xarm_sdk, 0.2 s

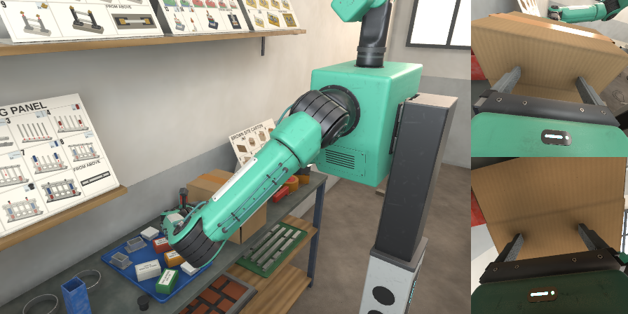R 535 -47 939, -8 97 -21, -100 -7 4, 110. L 516 167 940, 7 -97 -21, -100 -8 4, 110. Base. Camera -259 976 1619, 58 -72 -39, -78 -63 1
right.set_servo_cartesian([534.8, -47.4, 938.6, 169.1, 77.6, -96.7])
right.set_gripper_position(850)
left.set_servo_cartesian([516.0, 166.8, 939.7, 170.2, -77.5, -75.9])
left.set_gripper_position(850)
base.move(0.0, 0.0, 0.0)

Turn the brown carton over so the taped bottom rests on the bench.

right.set_servo_cartesian([535.0, -45.0, 970.4, 131.3, 74.2, -134.0])
right.set_gripper_position(849)
left.set_servo_cartesian([516.2, 163.3, 971.5, 132.6, -73.9, -38.9])
base.move(0.1, 0.1, 0.0)
